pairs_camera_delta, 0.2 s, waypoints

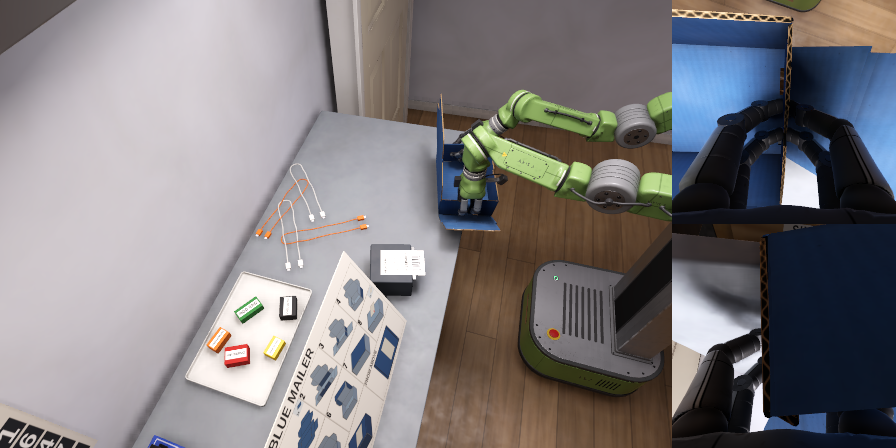R 399 -232 1403, -58 44 69, -19 75 -63, 5, tips 18 -9 143, 18 12 143, -18 16 144, -18 -4 146. L 389 -45 1261, 11 61 79, -9 79 -60, 0, tips 17 6 145, 18 -6 145, -18 -6 144, -18 6 145. Base. Camera 1036, -9 -61 -79

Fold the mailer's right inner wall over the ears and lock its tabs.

R: position x=+0 y=+3 z=+4 rotation rx=+0.2 ry=-4.9 rz=+3.3 grip=-5 thumb thumb_x=+0 thumb_y=+4 thumb_z=-2 index index_x=+0 index_y=-10 index_z=-4 middle middle_x=+0 middle_y=-15 middle_z=-6 ring ring_x=+0 ring_y=+20 ring_z=-11 | L: position x=+1 y=+9 z=+8 rotation rx=-0.4 ry=+1.1 rz=-0.9 thumb thumb_x=+1 thumb_y=-26 thumb_z=-17 index index_x=+0 index_y=+37 index_z=-28 middle middle_x=+0 middle_y=+36 middle_z=-26 ring ring_x=+0 ring_y=-37 ring_z=-27 | base forward=+0 left=+0 turn_left=+0.0
